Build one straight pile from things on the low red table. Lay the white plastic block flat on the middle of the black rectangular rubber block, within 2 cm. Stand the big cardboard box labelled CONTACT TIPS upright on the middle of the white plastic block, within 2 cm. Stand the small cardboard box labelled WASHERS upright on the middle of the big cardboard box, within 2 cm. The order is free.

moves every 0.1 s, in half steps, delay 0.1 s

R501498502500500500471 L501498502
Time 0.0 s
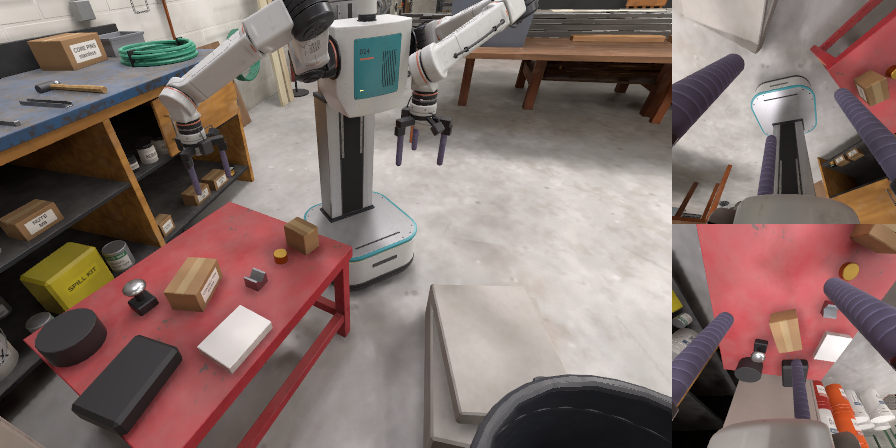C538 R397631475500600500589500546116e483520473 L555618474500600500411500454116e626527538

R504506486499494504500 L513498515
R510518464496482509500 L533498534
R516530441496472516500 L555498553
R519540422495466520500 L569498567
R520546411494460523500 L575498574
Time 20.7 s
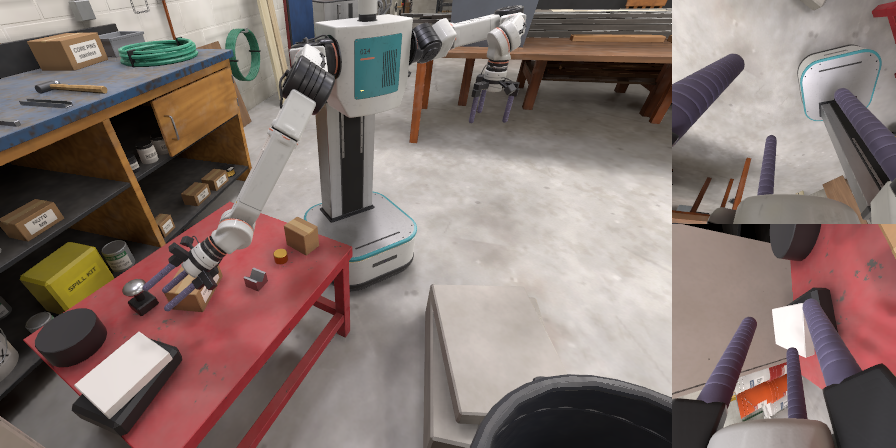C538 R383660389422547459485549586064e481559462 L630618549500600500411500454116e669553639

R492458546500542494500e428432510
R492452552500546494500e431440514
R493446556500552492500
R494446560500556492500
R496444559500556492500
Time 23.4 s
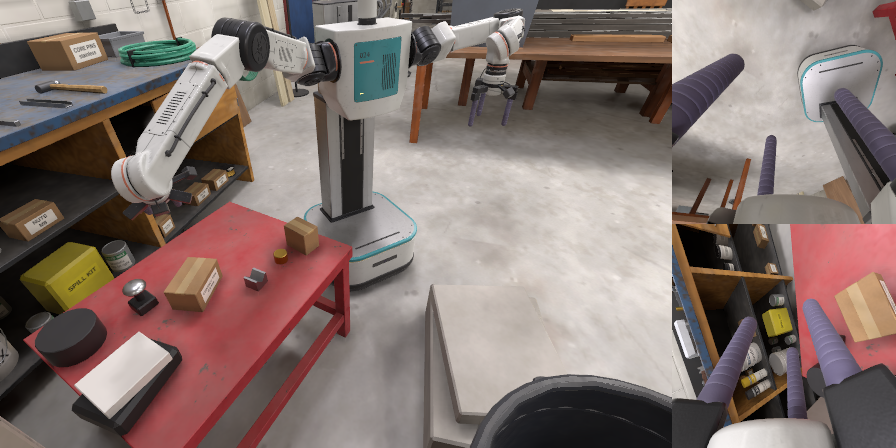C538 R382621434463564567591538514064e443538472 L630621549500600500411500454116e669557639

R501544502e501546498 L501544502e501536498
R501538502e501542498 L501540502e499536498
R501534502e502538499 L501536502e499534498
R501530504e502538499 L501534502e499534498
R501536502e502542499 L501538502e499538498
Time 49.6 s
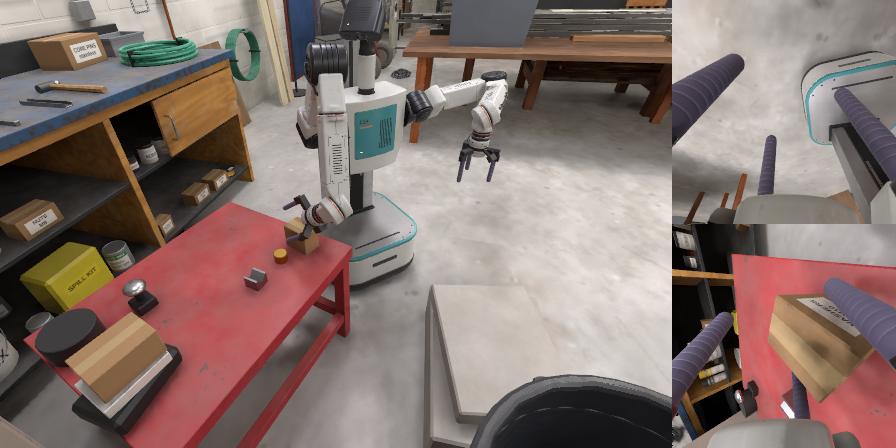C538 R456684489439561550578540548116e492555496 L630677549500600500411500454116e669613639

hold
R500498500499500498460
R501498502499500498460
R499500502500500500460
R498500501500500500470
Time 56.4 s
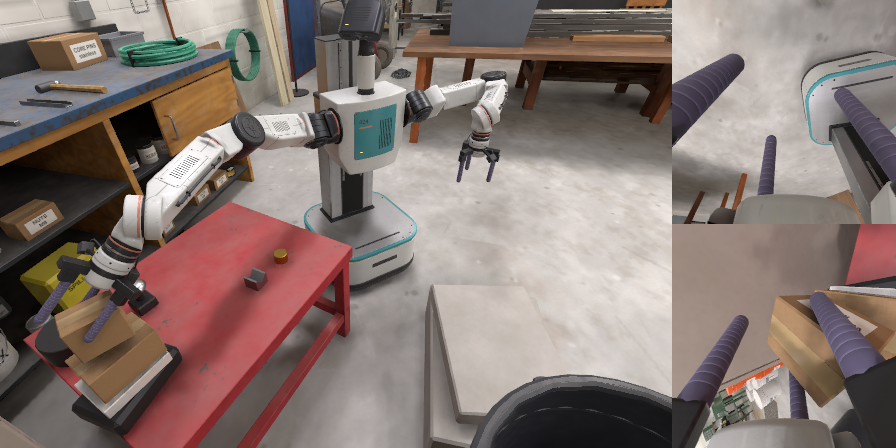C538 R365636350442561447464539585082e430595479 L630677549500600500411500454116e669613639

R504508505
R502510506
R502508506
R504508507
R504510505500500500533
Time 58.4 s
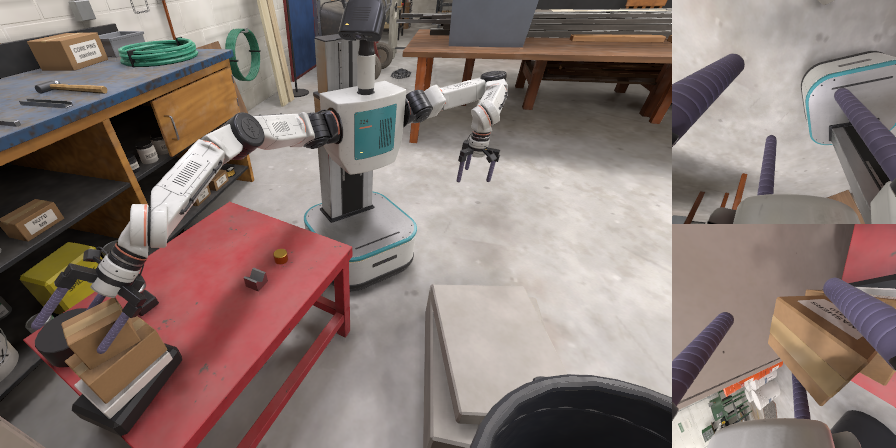C538 R366642350442561447464539585116e429596479 L630677549500600500411500454116e669613639

R512480513
R524464524
R530450531
R530446531
R529438529
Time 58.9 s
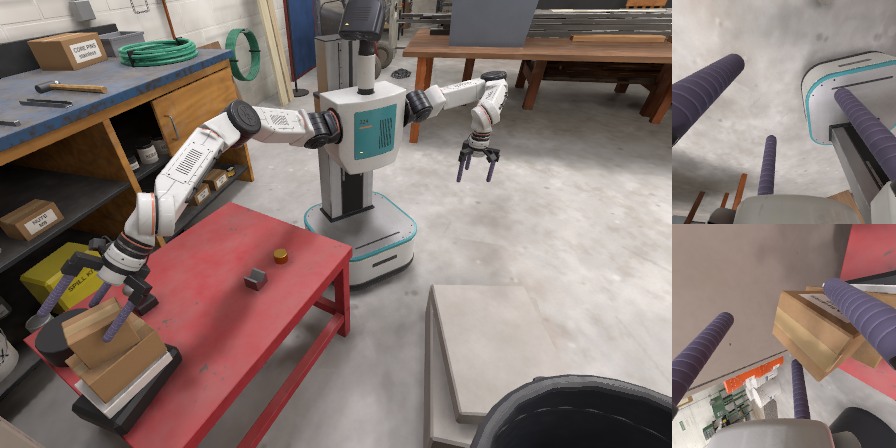C538 R370636354442561446464540584116e426587484 L630677549500600500411500454116e669613639

R529428527
R528424525
R524428524
R516448518
R512466511
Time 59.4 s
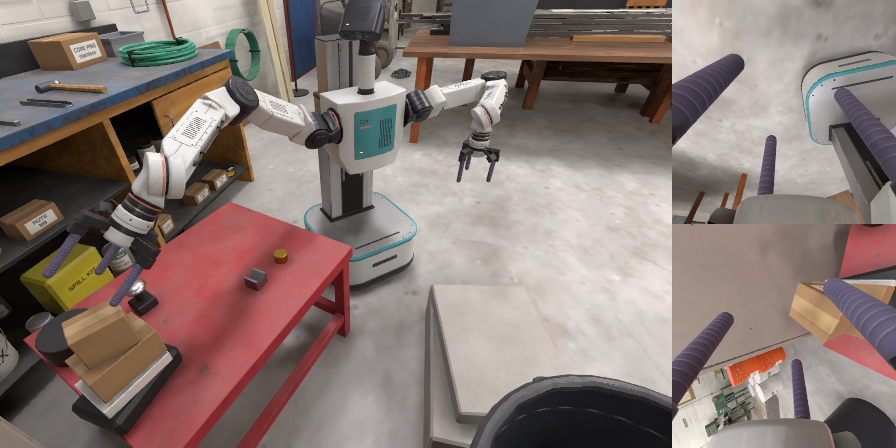C538 R377619360442561446464540584116e426575493 L630677549500600500411500454116e669613639

R506482507
hold
R501494504
hold
hold
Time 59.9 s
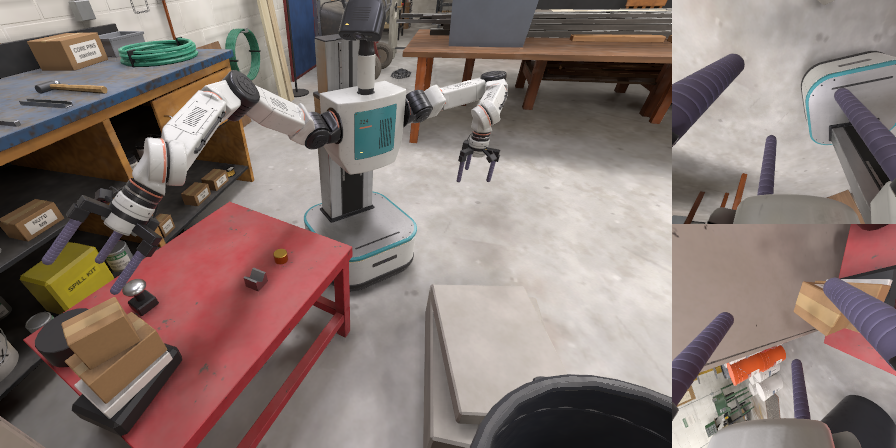C538 R379613362442561447464539585116e427572494 L630677549500600500411500454116e669613639

R501496502
hold
hold
hold
hold
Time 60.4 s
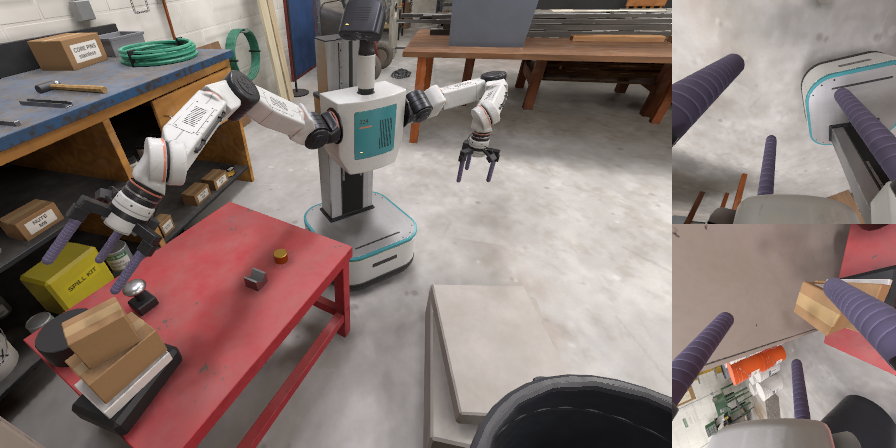C538 R379613362442561447464539585116e427572494 L630677549500600500411500454116e669613639

hold
hold
hold
hold
hold
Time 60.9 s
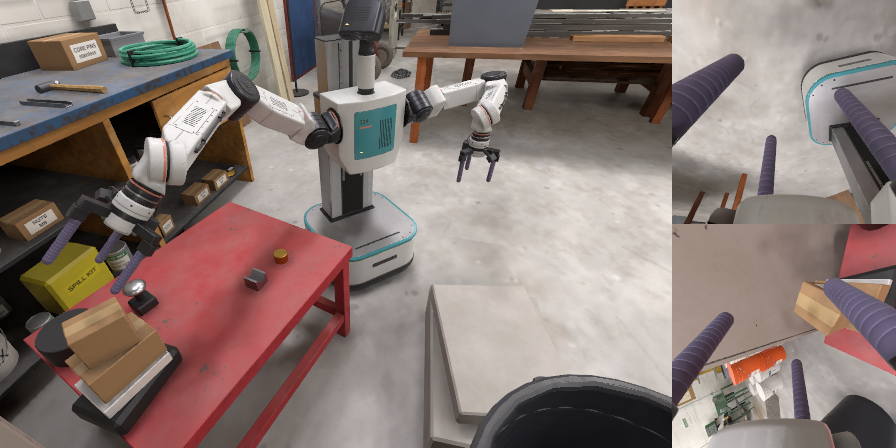C538 R379613362442561447464539585116e427572494 L630677549500600500411500454116e669613639

done
